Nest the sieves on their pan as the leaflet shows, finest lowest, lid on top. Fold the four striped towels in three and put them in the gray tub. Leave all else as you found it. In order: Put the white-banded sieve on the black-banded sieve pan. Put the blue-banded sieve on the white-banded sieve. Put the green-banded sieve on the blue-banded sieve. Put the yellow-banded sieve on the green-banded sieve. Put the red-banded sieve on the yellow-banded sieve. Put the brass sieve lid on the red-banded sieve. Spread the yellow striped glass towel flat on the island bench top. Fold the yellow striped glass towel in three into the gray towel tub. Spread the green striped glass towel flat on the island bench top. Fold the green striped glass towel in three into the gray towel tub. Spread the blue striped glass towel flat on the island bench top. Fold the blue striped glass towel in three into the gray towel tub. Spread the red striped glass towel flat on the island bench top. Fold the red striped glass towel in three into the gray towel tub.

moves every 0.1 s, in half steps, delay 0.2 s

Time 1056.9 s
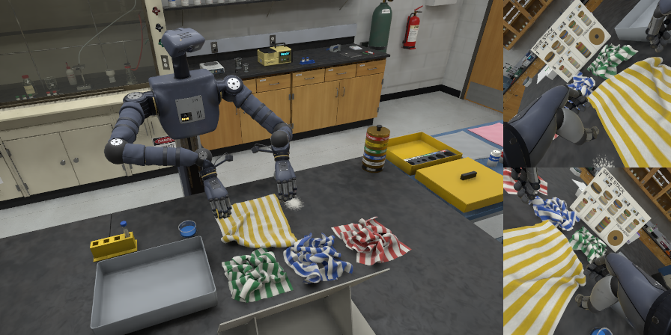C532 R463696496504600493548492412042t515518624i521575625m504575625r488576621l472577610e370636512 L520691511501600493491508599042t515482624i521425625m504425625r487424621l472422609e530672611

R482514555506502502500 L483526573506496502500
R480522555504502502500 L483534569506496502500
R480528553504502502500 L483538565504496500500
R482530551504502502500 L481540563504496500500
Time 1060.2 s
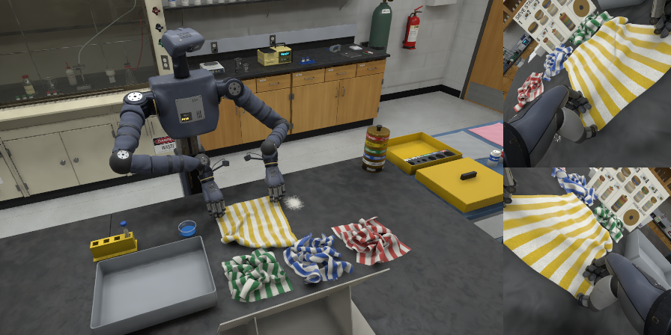C532 R454719522500600500545500411032t515522624i521569625m504569625r488569621l472572610e370650516 L512719543500600500483500599031t515476625i521430626m504431625r487431622l472430609e529679645

Rt500504500i500495500m500496500r500495500l500495500 Lt500495500i500506500m500505500r500505500l500505500
Rt500504500i500495500m500496500l500494500 Lt500495500i500506500m500505500r500505500l500505500
Rt500505500i500495500m500496500r500495500l500494500 Lt500495500i500507500m500505500r500505500l500505500
Ri500495500m500496500r500495500l500494500 Lt500494500i500507500m500505500r500505500l500505500
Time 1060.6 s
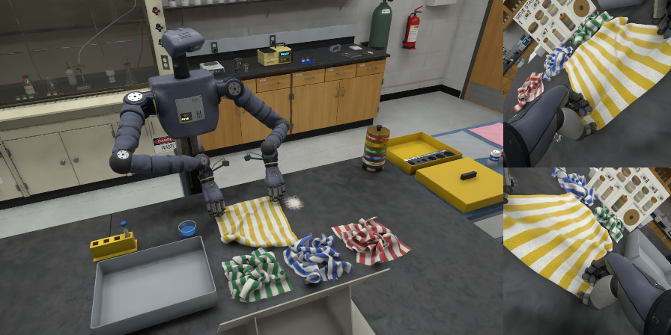C532 R454719522500600500545500411024t515525624i521563625m504564625r488563621l472567610e370649516 L512719543500600500483500599020t515472625i521437626m504437625r487437622l472436609e529679645

Rt500505500i500495500m500496500l500494500 Lt500494500i500507500m500505500r500505500l500505500
Rt500505500i500495500m500496500r500495500l501494500 Lt500494500i500507500m500505500r500505500l500505500
Rt500505500i500495500m500496500r500495500l501494500 Lt500493499i500507499m500505500r500505500l500505500
Rt500505500i500494500m500496500r500495500l500494500 Lt500493499i500508498m500505500r500505500l500505500
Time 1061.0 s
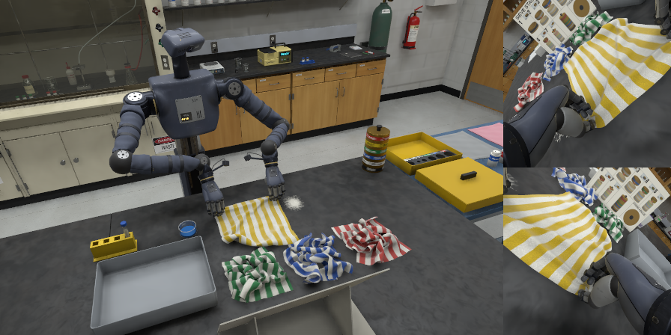C532 R454719522500600500545500411014t515529624i521557626m504559625r488558621l472559610e370649516 L512719543500600500483500599007t515466625i521444626m504443625r487444622l472442609e529679645

Rt500506500i500494500m500496501r500495500l500494499 Lt500493499m500505500r500505500l500505500
Rt500506500i500494499m500496500r500495500l500495499 Lt500498499m500506499r500505500l501505500
Rt500507499i500494498m500495500r500495500 Lm500504499r500504500
Rm500494499r500496500 Lt502480493i499510496m500505497
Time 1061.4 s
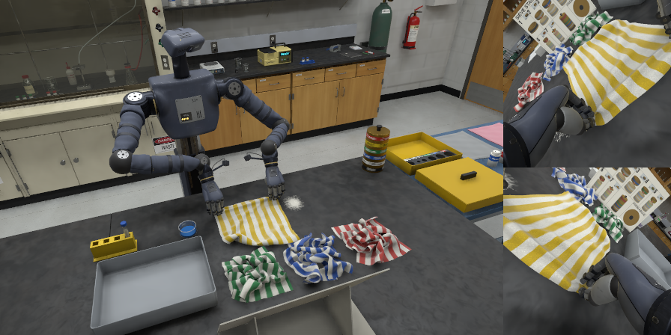C532 R454719522500600500545500411005t514533625i521552626m504555626r488552622l472551609e370649516 L512719543500600500483500599000t515463625i521449626m504447626r487450622l472448609e529679645

Rt501504499i500498500m500494500 Lt504463483i498518492m501508495
R498508500t501506498i500498499m500498499 Lt507453473i497524487m501511493
Rt503522493i499489496m501495497
Rt505538483i497480490m501492494
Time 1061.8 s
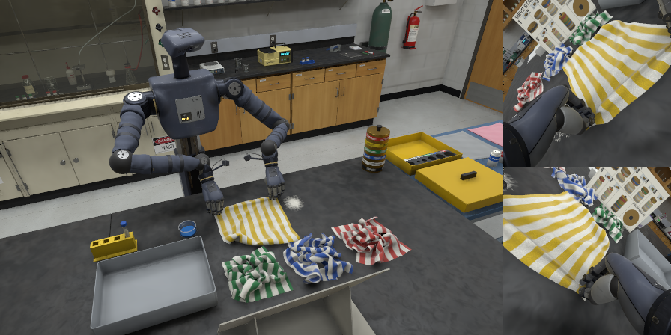C532 R455718522501600500545500411002t514533625i521550626m504550626r488547622l472549609e370649516 L512719544500600500483500599000t516459624i521454624m505448625r487453622l473451609e529679645

Rt507547474i496474486m501488493
Lm499514493
hold
Lt505458474
